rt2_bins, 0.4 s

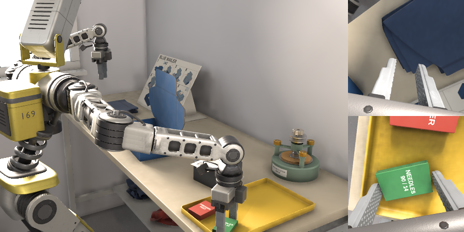R 169 -696 21, 0 0 -100, 96 28 0, 75. L 461 281 226, 1 -1 -100, 86 52 0, 30. Base. Camera -563 -1255 612, 66 68 -31, 72 -70 0

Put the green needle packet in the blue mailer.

0 128 128 128 128 128 128 122 128 128 128 128 128 128 186 128 128 128
